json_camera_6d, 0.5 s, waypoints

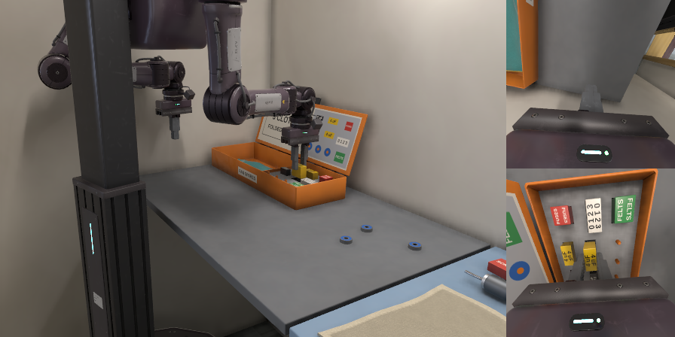R 143 -11 1404, -1 96 28, -85 14 -50, 21. L -260 -110 1510, 0 96 29, -76 18 -63, 0. Base. Camera 1278, 1 -96 -29
{"right": {"position": [0.143, -0.011, 1.404], "rotation": [0.521, 0.243, -0.819, -0.854, 0.141, -0.501], "gripper": 0.021}, "left": {"position": [-0.260, -0.110, 1.510], "rotation": [0.655, 0.219, -0.723, -0.756, 0.184, -0.629], "gripper": 0.000}, "base": [0.000, 0.000, 0.000]}

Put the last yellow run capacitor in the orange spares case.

{"right": {"position": [0.142, -0.005, 1.405], "rotation": [0.519, 0.245, -0.819, -0.855, 0.143, -0.499], "gripper": 0.018}, "left": {"position": [-0.260, -0.111, 1.509], "rotation": [0.655, 0.220, -0.723, -0.756, 0.184, -0.629], "gripper": 0.003}, "base": [0.000, 0.000, 0.000]}
